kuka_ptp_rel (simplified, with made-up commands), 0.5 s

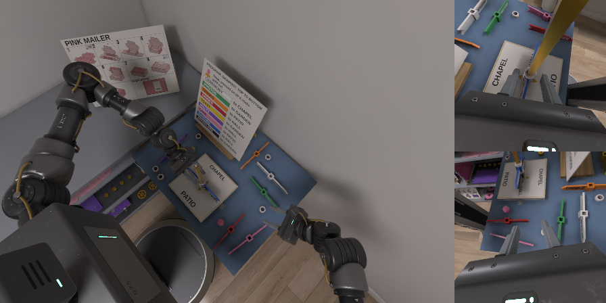R joints 93 46 -103 95 -49 37 -135, 517 -187 157, -18 69 -71, 97 25 0, 44. L joints 89 49 -110 125 -29 -2 -106, 430 115 113, 6 -70 -71, -100 -9 0, 44. Torso joints 678. Base. Camera 337 -132 961, 28 26 -92, 72 -70 2

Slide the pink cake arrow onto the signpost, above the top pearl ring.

L: PTP_REL {A1 4.93, A2 3.14, A3 1.18, A4 -10.15, A5 -3.83, A6 14.23, A7 -3.85}
